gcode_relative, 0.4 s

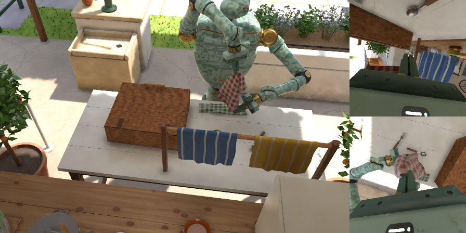R 442 55 420, 14 20 -97, 47 -88 -11, 2. L 478 84 166, 43 -82 -37, 88 47 0, 2. Base. Camera 1771 -70 1474, -67 -10 -73, -14 99 0

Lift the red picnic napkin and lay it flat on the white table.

T1 G91 G1 X0.0 Y0.0 Z0.0 A0.0 B0.0 C0.0 S4.0
T2 G91 G1 X-2.3 Y25.5 Z24.8 A7.2 B-4.3 C-5.4 S3.3
